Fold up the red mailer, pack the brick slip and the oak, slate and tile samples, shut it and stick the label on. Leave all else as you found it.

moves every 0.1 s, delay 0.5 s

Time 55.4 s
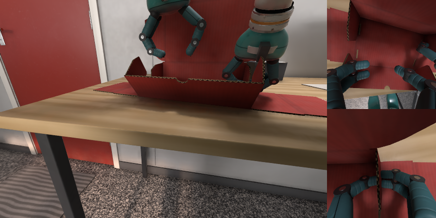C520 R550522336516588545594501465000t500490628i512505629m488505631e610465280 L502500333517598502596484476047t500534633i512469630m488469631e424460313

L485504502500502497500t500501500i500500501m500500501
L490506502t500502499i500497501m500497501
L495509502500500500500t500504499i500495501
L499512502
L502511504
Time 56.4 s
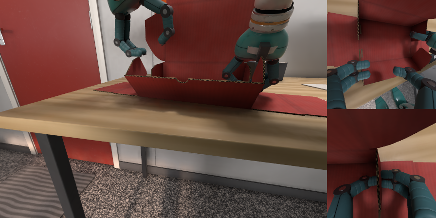C520 R550522336516588545594500465000t500490628i512505629m488505630e610465280 L490499330542591504583464458044t500531629i512470630m488470630e398466304

L505508511
L505509511m500494503
L505511511m500494504
L504512510m500494504
L504512509m500493504
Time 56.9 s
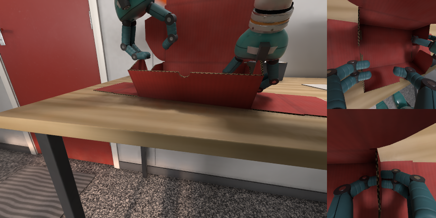C520 R550522336516588545594500465000t500490628i512505629m488505630e610466281 L493501335541591504583464458044t500532629i512469630m488472629e401467306

L504513509
L504513509
L504513508m500494503
L503513506
L502513505
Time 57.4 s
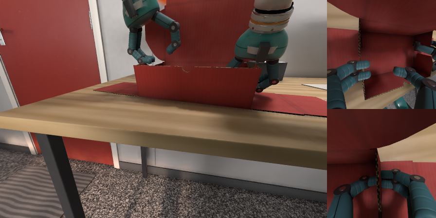C520 R550522336516588545594500465000t500490628i512505629m488505630e610466281 L495503341541591505583464457044t500532629i512469630m488471630e405469308

L501512503
hold
Lm500493503
hold
Lm500492503
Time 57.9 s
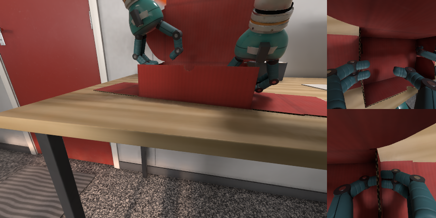C520 R550522336516588545594500465000t500490628i512505629m488505630e610466281 L497506345541591504583464457045t500532629i512469630m488470631e409470309

Rt500508497i500492497m500490493
Rt500503499i500497499m500496498
R502506502t500499500i500501500m500501500
R502505502t500498500i500502500m500502500
Rt500497500i500504500m500504500 L500509499m500492504
R501502501t500496500i500504500m500504500
R501500501t500487502i500514501m500515500 Lm500492504
R501499501t500484502i500518501m500519500 Li500499501m500492504
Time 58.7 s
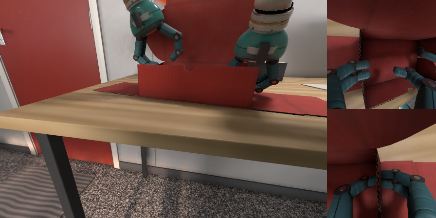C520 R550522336516588545594500465000t500490628i512505629m488505630e610466281 L497507346541591505583465457045t500532629i512469630m488470630e409471309

R500497501t500489502i500515501m500515500
R500488500
R501477500i500504500
R505462496499499501500i500502500 Li500498501
R511454490496497502500t500500499
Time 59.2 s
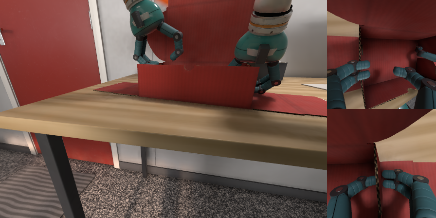C520 R550523336516589544594500465012t500483629i512511629m488512631e610466280 L497507346541591505583465457045t500532629i512470630m488470631e409470309

R525467477492493504500 Li500498502m500492503
R538485466488489506500
R544498461486487508500 Li500497502
R544506462486487510500
R537523471484490511500e521495453
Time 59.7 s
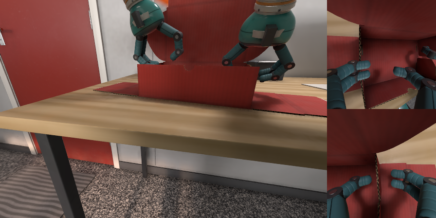C521 R551512335516589543594500465038t500472630i512527630m488527631e611461279 L497507346541591505583465457045t500532629i512471630m488470631e409470309

R528538482481494510500e509503479
R518540491483497508500
R510532497488499505500 Li500497501
R504518499494500502500 Lm500494503
R501506500498500500500 Li500496501
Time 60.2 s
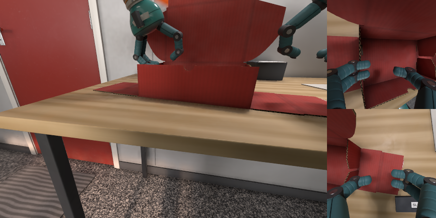C520 R570504317497597525598507484038t500472629i512527630m488527631e628453253 L497507346541591505583465457045t500532629i512471631m488469631e409470309

hold
hold
hold
R500505501 L501512501i500497502m500495503
R499509502 L502514503
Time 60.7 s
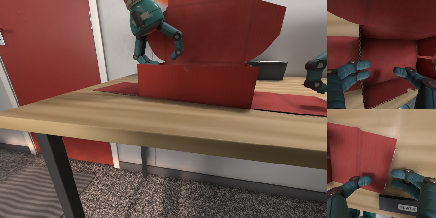C520 R579521311483599500598517486038t500472629i512527630m488527631e631457249 L497507346541591505583465457045t500532629i512470631m488469631e409470309

R499510502 L502514503i500497502
R500510503 Lm500495502
R500508502
R500506502 Li500493504
hold
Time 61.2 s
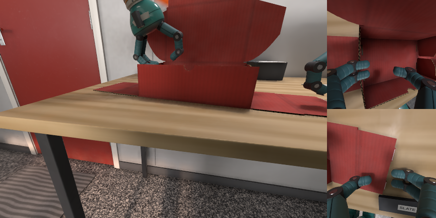C520 R579522311484599500598516486038t500472629i512527630m488527631e631457249 L497507346541591505584465458045t500532629i512470630m488469631e409470309

Li500492505m500496502
Li500491505
Ri500501501m500501501 L501513502
Li500490505
R497502502i500501502
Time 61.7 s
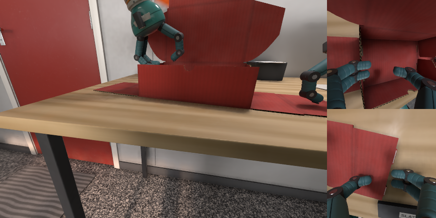C520 R579525311484599500598516486038t500472629i512527630m488526630e631459250 L498507347540591506584466458044t500532629i512472629m488469631e410470310

R495502503 Li500489505m500497501
R494503504m500501501
R494503504 Li500488505m500498501
Li500488506
R497503503 Li500488506m500499501
Ri500497501 Li500487506
Ri500496500m500500499
R498503503501499500500 Li500487506m500500501
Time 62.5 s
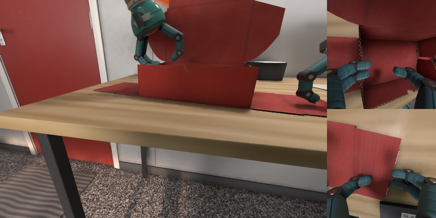C520 R578525312484599500598516486039t500472629i512528631m488527631e630459251 L498507347540591506584466458045t500532629i512472629m488468631e410470310

R498503503507499498500i500494500
R498502502514499495500 Li500487506
R498501501517500494500i500494500
R498501502517500494500i500494499
R499501502517499494500i500493499m500500501
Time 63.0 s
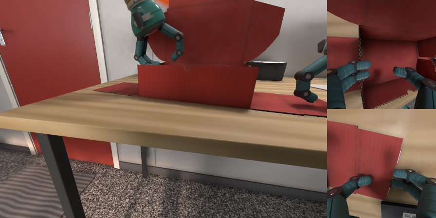C520 R577525312485599500598515486040t500472629i512530631m488528631e630459252 L498507347541591506584466458045t500532629i512471630m488468631e410471310

R498500503516500494500i500493498 Li500489504
R498500504511507499500m500501502
R498500506506513504500i500493497
R498500507504516507500i500493497m500501502
R499500506503517507500m500501502 Li500491503
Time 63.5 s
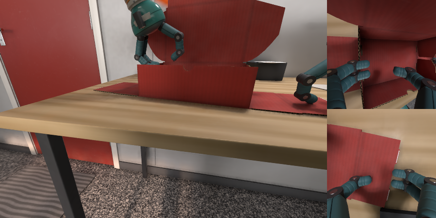C520 R577525313494597523599509488039t500472629i512529632m488527629e632457245 L498507347541591507584466458045t500532629i512469632m488470631e410470310

R500500506503517507500
R499500506503517508500i500495498 Lm500498500
R500498505503517509500 Li500492503
R501495504501516509500
R501490504495511509500i500497499m500498500 Li500492504m500497501
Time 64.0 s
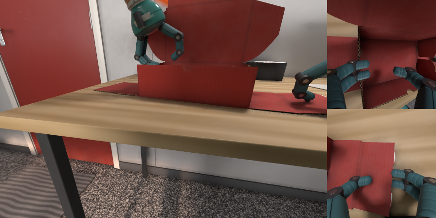C520 R577524314500591541596512473038t500472629i512527631m488527630e633456242 L498507347540591507584466458046t500532629i512468632m488470631e410470310

R500486504488504509500i500499499m500497499 Li500492504
R498483504485499509500 Lm500497502
R495480504485496508500i500502501
R491476502488491505500 Li500493504m500497502
R489476501491487502500i500503501m500498499
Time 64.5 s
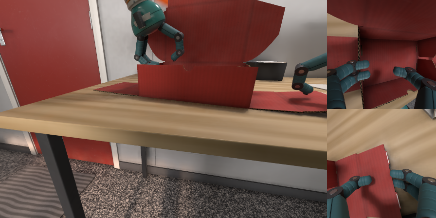C520 R578522316501590544580526446038t500472629i512524630m488529632e633456241 L498507347540591506584466458045t500532629i512469631m488470630e410470310

R493485501495491501500i500502501m500498499
Ri500502501m500498499
hold
R500501502500500500500
R498500502500499500500t500497500i500504500m500503499
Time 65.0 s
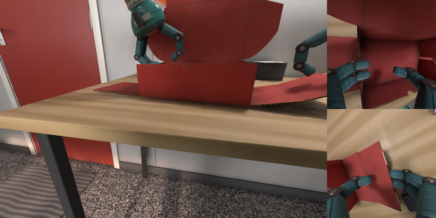C520 R576512316487597521578523442037t500472629i512524630m488527632e632455246 L498507347540591506584466458045t500532629i512469631m488470630e410470310

R491494502499494499500
R482487503499489497500t500497500m500503499 Lm500498502
R476483505499488497500m500502499
R472481507498489498500
R471482510
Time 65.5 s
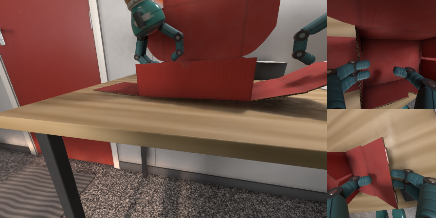C520 R574508316485597516583522448038t500472629i512527631m488527631e631455249 L498507347540591506584466458045t500532629i512470631m488469630e410470310

R470484512499498499500
R469487514e479495529
R468491515500500500500m500499500
R467495515i500498499
R466499514
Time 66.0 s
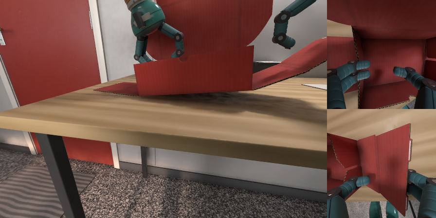C520 R562499317486598511592518464046t500468629i512531631m488532630e626456259 L498507347540591506584466458045t500532629i512470631m488469631e410470310

R466503513500500501500
R468507512501500502500m500498501
R471511511
R476515509i500498500
R481520507499500499500
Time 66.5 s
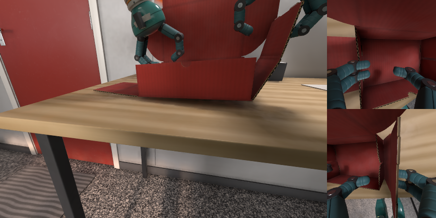C520 R544494324486598511592517464046t500468629i512531631m488531630e614455275 L498507347540591506584466458045t500532629i512470631m488470631e410471310

R487523506498500497500i500500501m500496499
R493523505498501495500i500501500m500495499
R498519503499501495500i500501500 Li500491504
R506499499501500501500m500498501 Lm500497501
R516478496502500507500
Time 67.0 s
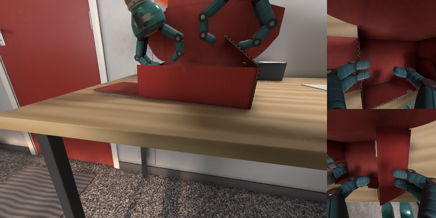C520 R529499329485598511592518465046t500468629i512530630m488533631e602458286 L498507347540591506584466458045t500532629i512470631m488470631e410471310

R526469493503500508500
R532472490503499507500m500502501e534487472
R538482487m500502501
R543491486500500502500
R545497485m500501500
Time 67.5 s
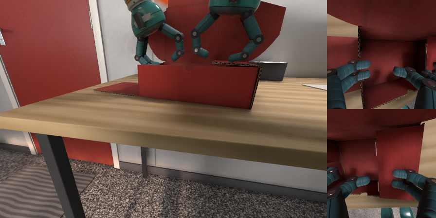C520 R528503329489599510592514464044t500468629i512530630m488527630e599460289 L498507347541591506584466458045t500532629i512470631m488470631e410471310

R544498485500500500500
R538498487
R531498490
R518500495
R506501500
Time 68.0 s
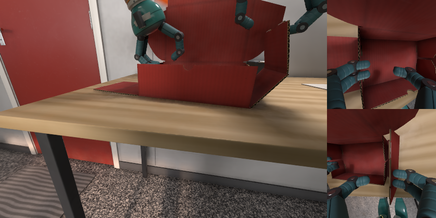C520 R548491322479597514591524465045t500468629i512530630m488530631e616455273 L498507347541591506584466457045t500532629i512470631m488470631e410470310

hold
hold
R514501498
R526503494
R524515494
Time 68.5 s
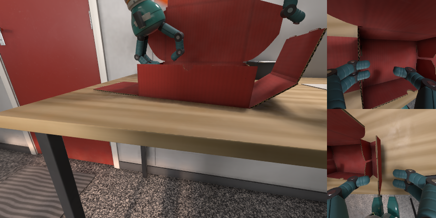C520 R564490317479597514591524465045t500468629i512530630m488530631e627453257 L498507347541591506584466457045t500532629i512470631m488470631e410470310

R514527498500500501500
R498530505502500503500
R483526510504500505500e500507503
R472518514506499507500e498507509
R467510516507499509500e497507511
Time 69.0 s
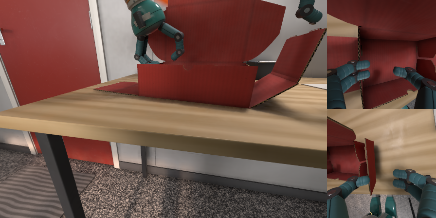C520 R571491315479597514590524465045t500468629i512530630m488530631e629453251 L498507347541591506584466457045t500532629i512470631m488469631e410470310

R467507515507499509500
R469506514507499507500
R473507513506499506500
R477507512505499505500
R481507510505499505500t500501501
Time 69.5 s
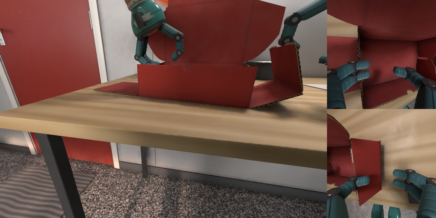C520 R564504318470593521588535468045t500468629i512530630m488530631e631456249 L498507347541591506584466457045t500532629i512470631m488469631e410471310

R485508509505499504500
R487509508504499502500
R488510508504500501500
R490513508504500501500
R494516507503500499500
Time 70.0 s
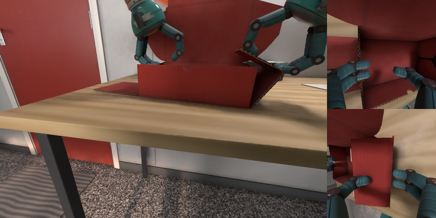C520 R549506325458586530583549474045t500468629i512530630m488530631e628461256 L498507347541591506584466457045t500532629i512470631m488469631e410470310

R499520507500501496500
R502524507496502492500 Li500492504
R505517505494503488500
R506513503492504485500t500501501
R505510502491504484500t500503500i500498500m500498499 Li500493503
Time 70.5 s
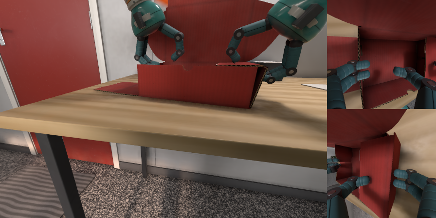C520 R542510328455581537581555480047t500468628i512532630m488531631e627465259 L498507347541591506584466457045t500532629i512469631m488469631e410471310

R505509503491504484500t500504499m500497499
R505509503491504485500t500502499i500500501m500501500e481494523 Li500494503
R504509503491503485500i500501500m500501500 Le498504499
R504509503491503485500
R503509503492503486500t500501500 Lm500496502
